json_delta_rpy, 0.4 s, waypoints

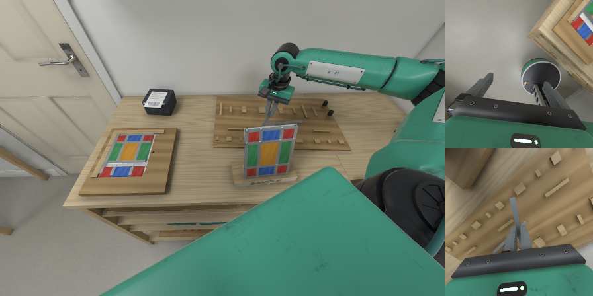R 495 -449 106, 0 -1 -100, 84 54 0, 9. L 384 401 274, 0 0 -100, 0 -100 0, 110. Base. Head -28 52. Camera 120 -36 550, 54 -29 -79, -47 -88 0

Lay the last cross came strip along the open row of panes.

{"right": {"position": {"x": 7.1, "y": 152.5, "z": -0.1}, "rotation": {"roll": 0.5, "pitch": 0.0, "yaw": -13.4}, "grip": 0.00}, "left": {"position": {"x": -0.1, "y": 0.4, "z": -0.1}, "rotation": {"roll": 0.0, "pitch": -0.1, "yaw": 0.0}}}
